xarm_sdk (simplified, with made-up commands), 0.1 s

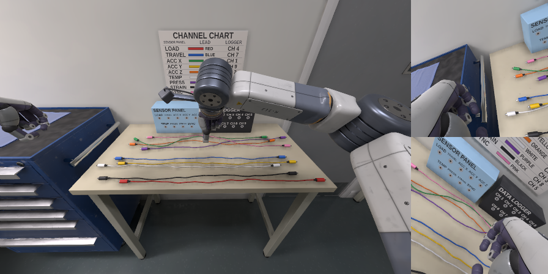R 523 0 174, 0 0 -100, 100 0 0, 11, tips 17 29 106, 17 65 108, 6 44 75, -10 40 66, -21 39 60. L 467 465 221, 7 -17 -98, -95 -32 -2, 11, tips 17 -28 106, 17 -66 108, 6 -44 74, -10 -40 66, -22 -39 60. Base. Head 0 34. Camera 139 0 432, 83 0 -55, 0 -100 0
right.set_servo_cartesian([523.2, -0.2, 173.7, 180.0, -0.1, 90.0])
right.set_gripper_position(94)
right.move_thumb(16.9, 29.0, 106.3)
right.move_index(17.4, 65.5, 107.6)
right.move_middle(6.0, 43.6, 74.6)
right.move_ring(-9.6, 40.2, 66.3)
right.move_little(-21.3, 39.1, 59.6)
left.set_servo_cartesian([466.5, 464.6, 220.9, -179.1, -10.6, -71.5])
left.set_gripper_position(101)
left.move_thumb(17.1, -28.4, 106.0)
left.move_index(17.4, -65.9, 107.6)
left.move_middle(6.2, -43.5, 74.3)
left.move_ring(-10.1, -40.3, 65.8)
left.move_little(-21.7, -38.7, 59.8)
base.move(0.0, 0.0, 0.0)
head.move(0.0, 33.7)

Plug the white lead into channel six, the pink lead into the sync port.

right.set_servo_cartesian([523.4, -0.2, 173.6, 180.0, 0.0, 90.0])
right.set_gripper_position(97)
right.move_thumb(16.9, 28.8, 106.4)
right.move_index(16.9, 65.8, 107.4)
right.move_middle(5.9, 44.3, 74.3)
right.move_ring(-9.7, 40.2, 66.5)
right.move_little(-21.3, 39.1, 60.2)
left.set_servo_cartesian([479.7, 493.5, 178.2, -181.3, -14.6, -64.6])
left.set_gripper_position(103)
left.move_thumb(16.7, -27.5, 106.4)
left.move_index(16.9, -66.0, 107.6)
left.move_middle(6.2, -43.6, 74.3)
left.move_ring(-10.1, -40.8, 65.9)
left.move_little(-21.4, -38.6, 59.7)
base.move(0.0, -0.2, 0.0)
head.move(0.2, 33.8)
